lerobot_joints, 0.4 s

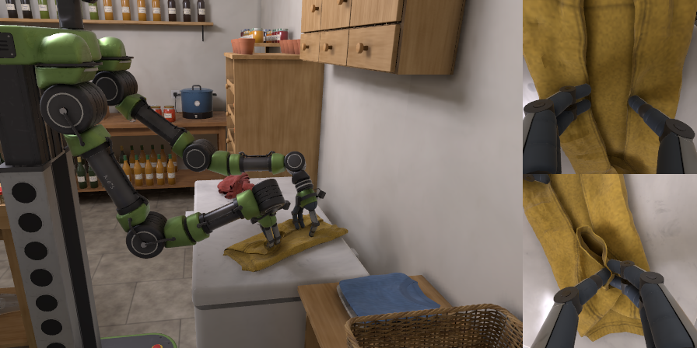R joints 5 17 98 55 -110 84, 583 -149 899, 23 22 -95, 31 -94 -14, 0, tips 0 -5 146, 12 5 148, -12 5 147. L joints -17 46 48 31 -69 123, 729 -29 871, 3 2 -100, 36 -93 -1, 50, tips 0 34 146, 12 -33 146, -12 -33 147. Torso joints 597. Base. Camera 392 -1189 1484, 14 94 -32, 99 -15 1
{"right_j1.pos": 5.2, "right_j2.pos": 16.9, "right_j3.pos": 98.1, "right_j4.pos": 54.8, "right_j5.pos": -110.4, "right_j6.pos": 84.1, "right_grip.pos": 0, "right_thumb_x.pos": 0.0, "right_thumb_y.pos": -5.2, "right_thumb_z.pos": 146.3, "right_index_x.pos": 11.5, "right_index_y.pos": 4.9, "right_index_z.pos": 147.6, "right_middle_x.pos": -11.5, "right_middle_y.pos": 4.7, "right_middle_z.pos": 147.3, "left_j1.pos": -17.0, "left_j2.pos": 46.4, "left_j3.pos": 48.1, "left_j4.pos": 31.1, "left_j5.pos": -69.2, "left_j6.pos": 122.9, "left_grip.pos": 40, "left_thumb_x.pos": 0.0, "left_thumb_y.pos": 34.0, "left_thumb_z.pos": 145.7, "left_index_x.pos": 11.5, "left_index_y.pos": -32.9, "left_index_z.pos": 146.4, "left_middle_x.pos": -11.5, "left_middle_y.pos": -33.1, "left_middle_z.pos": 146.7, "t1.pos": 597.2, "forward.pos": 0.0, "left.pos": 0.0, "turn_left.pos": 0.0}

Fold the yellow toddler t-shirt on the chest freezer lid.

{"right_j1.pos": 8.5, "right_j2.pos": 18.6, "right_j3.pos": 93.0, "right_j4.pos": 62.1, "right_j5.pos": -110.6, "right_j6.pos": 83.8, "right_grip.pos": 0, "right_thumb_x.pos": 0.0, "right_thumb_y.pos": 25.4, "right_thumb_z.pos": 126.7, "right_index_x.pos": 11.5, "right_index_y.pos": -20.4, "right_index_z.pos": 133.9, "right_middle_x.pos": -11.5, "right_middle_y.pos": -19.6, "right_middle_z.pos": 133.7, "left_j1.pos": -17.0, "left_j2.pos": 46.4, "left_j3.pos": 47.9, "left_j4.pos": 31.1, "left_j5.pos": -69.2, "left_j6.pos": 122.8, "left_grip.pos": 40, "left_thumb_x.pos": 0.0, "left_thumb_y.pos": 34.1, "left_thumb_z.pos": 145.8, "left_index_x.pos": 11.5, "left_index_y.pos": -33.0, "left_index_z.pos": 146.4, "left_middle_x.pos": -11.5, "left_middle_y.pos": -33.3, "left_middle_z.pos": 146.9, "t1.pos": 597.2, "forward.pos": 0.2, "left.pos": 0.0, "turn_left.pos": 0.0}
